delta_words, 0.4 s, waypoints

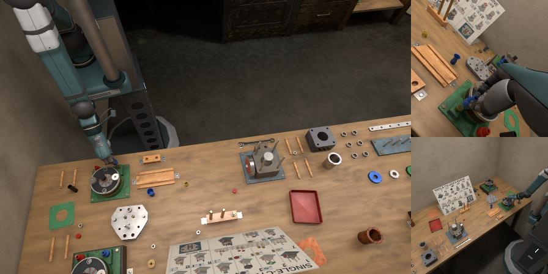R -380 904 407, 4 100 -6, 31 -7 -95, 1, tips 15 35 124, 16 56 125, 6 45 63. Base. Camera 1014, -1 87 49, 100 1 0

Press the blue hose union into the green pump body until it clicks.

R down 11 tipnear 1 close 1t501507497i501493497m500500500 B500500500
